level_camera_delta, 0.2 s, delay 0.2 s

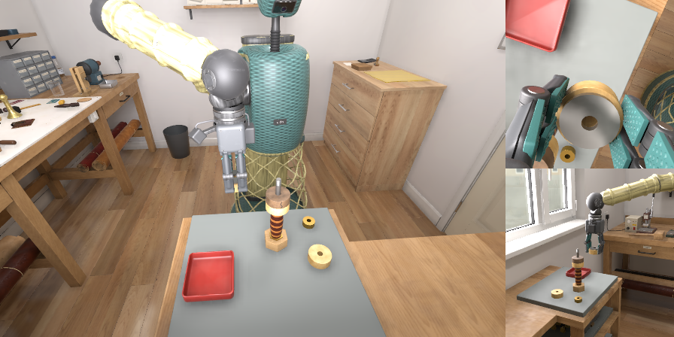R -49 335 454, 1 100 -2, -10 2 99, 51. Camera 549, -1 56 83, 100 2 0

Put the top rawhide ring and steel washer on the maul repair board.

R485595506500500500490
